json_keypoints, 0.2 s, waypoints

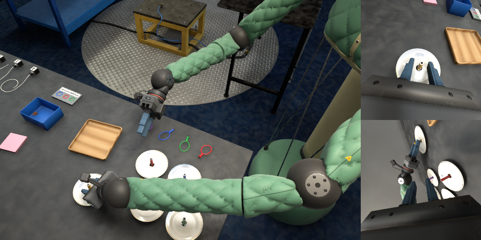R 884 48 129, 51 79 -36, -28 -24 -93, 24. L 1090 166 34, 56 -53 -63, -69 -73 0, 34. Camera 879 631 887, -14 -62 -77, -98 22 0
{"right": {"points": [823.1, -46.4, 172.1, 890.0, 53.2, 150.0, 877.6, 42.5, 108.7]}, "left": {"points": [1022.9, 230.1, 110.1, 1071.8, 146.7, 34.0, 1109.0, 186.2, 33.9]}}

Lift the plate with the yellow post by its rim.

{"right": {"points": [822.4, -45.7, 172.4, 889.3, 53.9, 150.2, 877.0, 43.2, 109.0]}, "left": {"points": [1022.8, 230.0, 111.1, 1083.1, 158.7, 35.1, 1097.0, 173.5, 35.0]}}
